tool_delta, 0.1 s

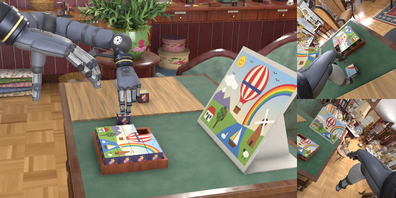R -159 265 773, 20 98 5, 95 -21 24, 96, tips 15 -12 123, 21 106 124, 4 106 125, -13 107 122, -28 104 102. L -77 515 1303, 0 100 0, -24 0 97, 53, tips 15 -13 124, 24 -81 126, 6 -80 125, -10 -40 66, -22 -39 60. Camera 578, 1 35 94, 100 -2 0

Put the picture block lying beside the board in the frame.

R500500500t500500500 L501500515500500500492t500496500i500505500m500505500r500500500l500500500
